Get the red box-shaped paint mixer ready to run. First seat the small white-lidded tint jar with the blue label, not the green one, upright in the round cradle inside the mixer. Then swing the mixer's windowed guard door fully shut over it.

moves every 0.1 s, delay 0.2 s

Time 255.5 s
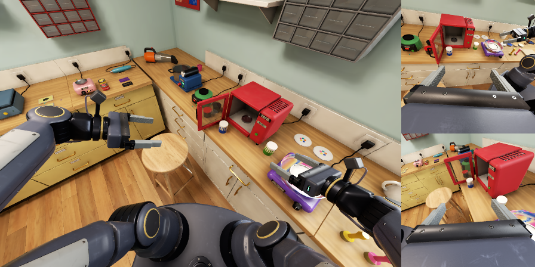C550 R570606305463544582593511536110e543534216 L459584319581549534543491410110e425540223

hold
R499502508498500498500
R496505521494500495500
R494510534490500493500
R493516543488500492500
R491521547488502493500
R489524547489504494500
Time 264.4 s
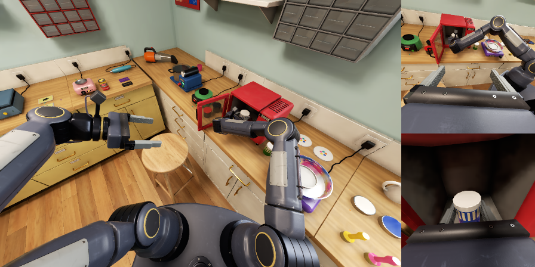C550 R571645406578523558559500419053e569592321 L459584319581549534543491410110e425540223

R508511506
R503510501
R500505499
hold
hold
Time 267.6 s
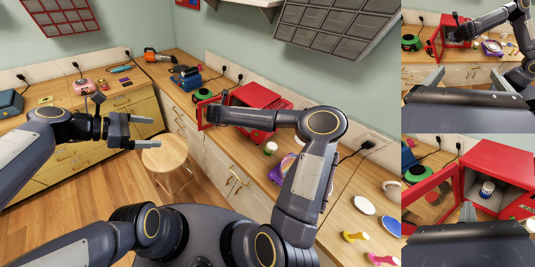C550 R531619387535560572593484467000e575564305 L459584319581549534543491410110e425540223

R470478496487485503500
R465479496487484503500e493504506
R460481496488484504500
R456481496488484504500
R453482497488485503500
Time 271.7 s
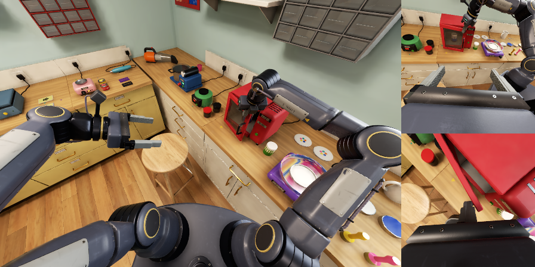C550 R556615375501594535600501494000e600568291 L459584319581549534543491410110e425540223

R514498507500503499500
R507499503
hold
R502499500
hold
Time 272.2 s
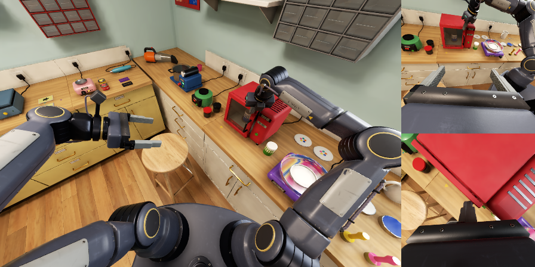C550 R561615378503594534600500491000e600569292 L459584319581549534543491410110e425540223

R500499498
R490496491501500500500
R478491482500498500540
R466483474499494500540
R462478472498491500540
R468479476498491500540
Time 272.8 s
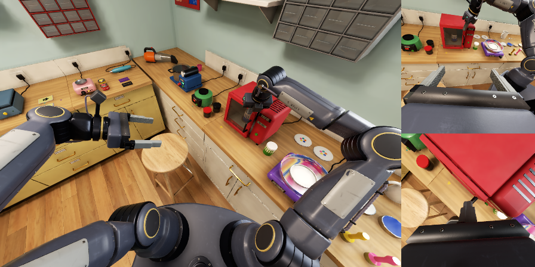C550 R553611372502594534600500495000e599566290 L459584319581549534543491410110e425540223

R476483481499493500540
R488491490499496500540
R495497496500498500540
R500500499500500500540
R500500499500500500540
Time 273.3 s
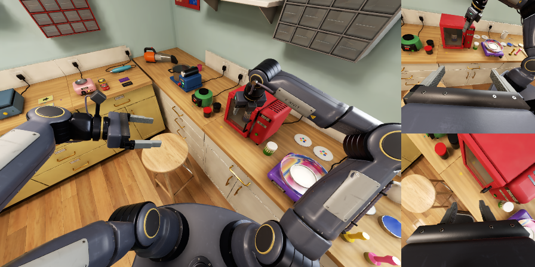C550 R543605364499595533600500505074e596562289 L459584319581549534543491410110e425540223

R500499499500500500529
hold
hold
hold
hold
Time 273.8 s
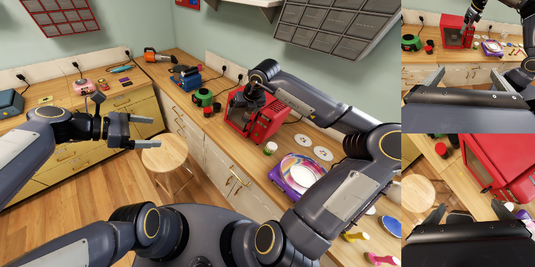C550 R543605364499595533600499505110e596562289 L459584319581549534543491410110e425540223

hold
R500499498
hold
hold
hold
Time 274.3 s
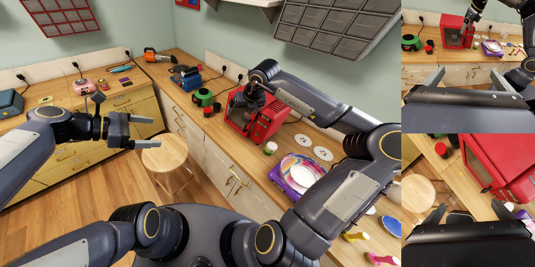C550 R543605364499595533600499505110e596562289 L459584319581549534543491410110e425540223

hold
hold
hold
hold
hold
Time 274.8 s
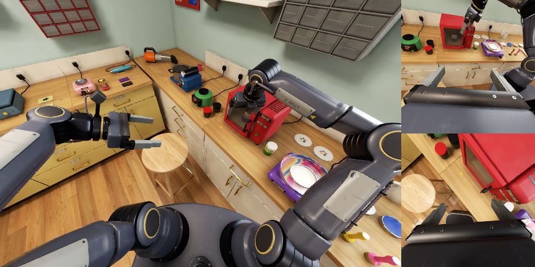C550 R543605364499595533600500505110e596562289 L459584319581549534543491410110e425540223

done
